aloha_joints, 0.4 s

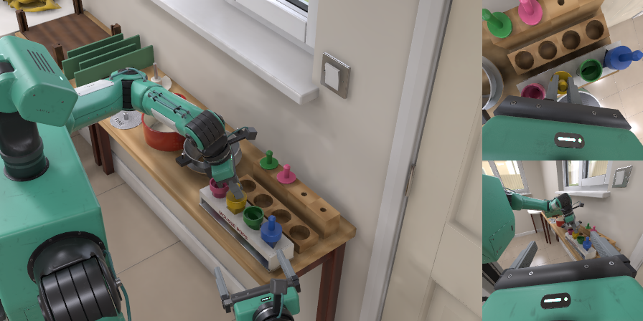R joints 6 30 29 132 -59 87 -39, 380 -262 289, 16 98 -7, 98 -15 9, 110. L joints 67 39 -70 124 59 -93 58, 523 107 117, 34 -12 -93, -34 -94 -1, 17. Torso joints 586. Camera 18 -1002 1238, 32 69 -64, 91 -42 0
[1.173, 0.673, -1.225, 2.159, 1.034, -1.623, 1.005, 0.16, 0.103, 0.524, 0.514, 2.300, -1.026, 1.522, -0.689, 1.00, 0.586]

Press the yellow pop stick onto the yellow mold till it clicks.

[1.145, 0.675, -1.244, 2.143, 1.009, -1.600, 0.994, 0.11, 0.109, 0.526, 0.506, 2.294, -1.030, 1.520, -0.687, 1.00, 0.585]
